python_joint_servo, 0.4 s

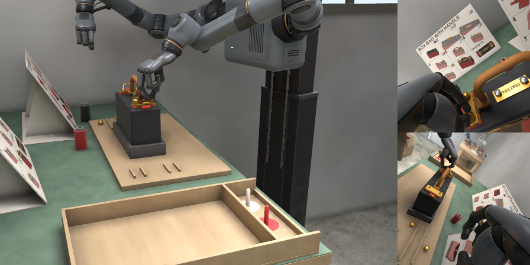R joints 31 70 -2 94 100 -91 -38, 558 -382 286, 0 0 -100, 50 87 0, 9, tips 17 29 107, 25 64 109, 6 44 75, -13 40 67. L joints 98 61 -102 125 52 -61 95, 554 44 201, 1 0 -100, -100 9 -1, 0, tips 18 -42 121, 25 -59 123, 6 -57 123, -13 -42 58. Torso joints 700. Base. Camera 1215 1165 519, -57 -76 -32, -80 60 1
right.servo_j([0.541, 1.226, -0.034, 1.642, 1.751, -1.584, -0.668])
right.gripper.move(0.009)
right.move_thumb(0.017, 0.029, 0.107)
right.move_index(0.025, 0.064, 0.109)
right.move_middle(0.006, 0.044, 0.075)
right.move_ring(-0.013, 0.040, 0.067)
left.servo_j([1.711, 1.056, -1.782, 2.181, 0.900, -1.063, 1.664])
left.gripper.move(0.000)
left.move_thumb(0.018, -0.042, 0.121)
left.move_index(0.025, -0.059, 0.123)
left.move_middle(0.006, -0.057, 0.123)
left.move_ring(-0.013, -0.042, 0.058)
torso.move(0.700)
base.move(0.000, 0.000, 0.000)

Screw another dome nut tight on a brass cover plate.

right.servo_j([0.545, 1.223, -0.038, 1.632, 1.749, -1.585, -0.674])
right.move_thumb(0.017, 0.028, 0.108)
left.servo_j([1.692, 1.132, -1.805, 2.158, 0.952, -0.758, 1.230])
left.gripper.move(0.014)
left.move_thumb(0.017, -0.030, 0.123)
left.move_index(0.025, -0.065, 0.125)
left.move_middle(0.006, -0.064, 0.124)
left.move_ring(-0.013, -0.041, 0.065)
